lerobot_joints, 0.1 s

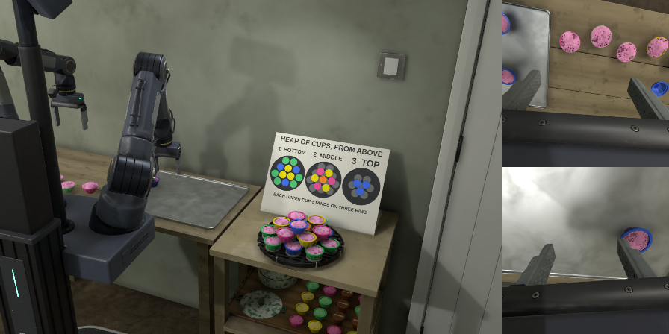R joints -29 47 -19 98 -14 33 19, 510 -88 853, 17 1 -99, -11 99 -1, 78. L joints -4 10 0 102 -21 70 12, 410 252 1031, 0 0 -100, 0 100 0, 110. Torso joints 495. Base. Camera -1058 -902 1644, 87 27 -41, 30 -95 2
{"right_j1.pos": -29.0, "right_j2.pos": 46.7, "right_j3.pos": -18.9, "right_j4.pos": 98.3, "right_j5.pos": -13.8, "right_j6.pos": 33.0, "right_j7.pos": 19.4, "right_grip.pos": 71, "left_j1.pos": -4.5, "left_j2.pos": 10.4, "left_j3.pos": -0.5, "left_j4.pos": 102.0, "left_j5.pos": -21.2, "left_j6.pos": 70.3, "left_j7.pos": 11.7, "left_grip.pos": 100, "t1.pos": 495.1, "forward.pos": 0.0, "left.pos": 0.0, "turn_left.pos": 0.0}

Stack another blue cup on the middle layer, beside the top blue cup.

{"right_j1.pos": -30.8, "right_j2.pos": 52.8, "right_j3.pos": -16.3, "right_j4.pos": 90.6, "right_j5.pos": -13.1, "right_j6.pos": 35.5, "right_j7.pos": 19.9, "right_grip.pos": 71, "left_j1.pos": -4.4, "left_j2.pos": 10.4, "left_j3.pos": -0.5, "left_j4.pos": 102.0, "left_j5.pos": -21.2, "left_j6.pos": 70.3, "left_j7.pos": 11.7, "left_grip.pos": 100, "t1.pos": 495.1, "forward.pos": 0.0, "left.pos": 0.0, "turn_left.pos": 0.0}
